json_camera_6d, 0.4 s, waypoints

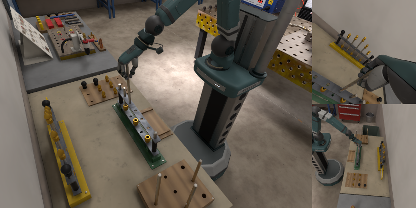R -122 -124 878, -9 73 67, -91 21 -36, 3, tips 15 37 124, 24 56 125, 6 54 126. Base. Camera 837, 5 -72 -69
{"arm": {"position": [-0.122, -0.124, 0.878], "rotation": [0.404, 0.646, -0.647, -0.910, 0.213, -0.355], "gripper": 0.003, "thumb": [0.015, 0.037, 0.124], "index": [0.024, 0.056, 0.125], "middle": [0.006, 0.054, 0.126]}, "base": [0.000, 0.000, 0.000]}

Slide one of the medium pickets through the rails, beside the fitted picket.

{"arm": {"position": [-0.121, -0.118, 0.885], "rotation": [0.405, 0.644, -0.648, -0.910, 0.213, -0.357], "gripper": 0.000, "thumb": [0.016, 0.044, 0.122], "index": [0.023, 0.052, 0.124], "middle": [0.006, 0.051, 0.124]}, "base": [0.000, 0.000, 0.000]}
